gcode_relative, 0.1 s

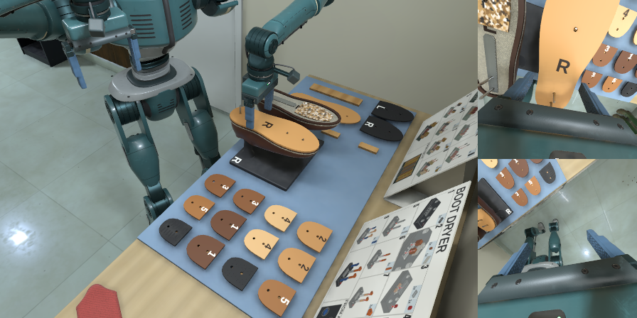R 329 -226 389, 0 0 -100, 0 -100 0, 110. L 422 110 188, 2 0 -100, 39 -92 0, 89. Base. Camera 1035 -387 786, -59 41 -70, 57 82 0

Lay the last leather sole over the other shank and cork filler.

T2 G91 G1 X-4.5 Y12.7 Z9.5
